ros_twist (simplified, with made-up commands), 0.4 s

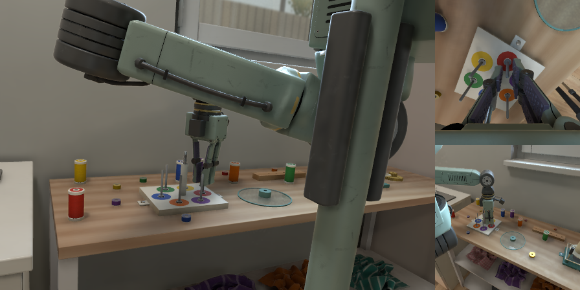R 576 60 57, 0 0 -100, -87 -50 0, 17. Base. Camera -125 406 280, 87 -47 -18, -46 -88 9

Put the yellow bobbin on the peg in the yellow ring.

twist: {linear: {x: 0.012, y: 0.019, z: 0.177}, angular: {x: 0.00, y: 0.00, z: 0.00}}
gripper: {position: 0.017}
cmd_vel: {linear: {x: 0.000, y: 0.000}, angular: {z: 0.000}}
